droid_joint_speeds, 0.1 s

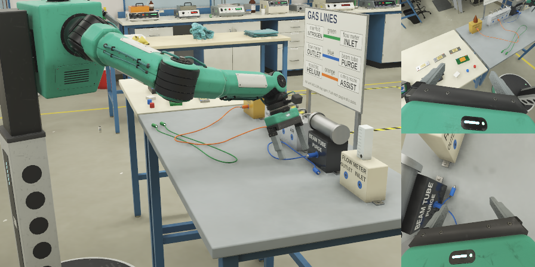R joints 42 76 -55 93 -126 80 97, 535 -646 75, 10 -41 -91, -97 -22 -1, 103. L joints -21 61 60 115 111 -88 133, 417 515 364, 57 -57 -59, -79 -58 -20, 110. Torso joints 735. Base. Camera -436 -1774 602, 48 83 -30, 86 -51 -3

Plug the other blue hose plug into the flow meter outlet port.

[0.02, -0.13, 0.03, -0.17, -0.07, 0.29, 0.56, 0.01, 0.00, 0.00, 0.00, 0.00, 0.00, 0.00, 0.00, 0.00, 0.000, 0.000, 0.000, 0.00]
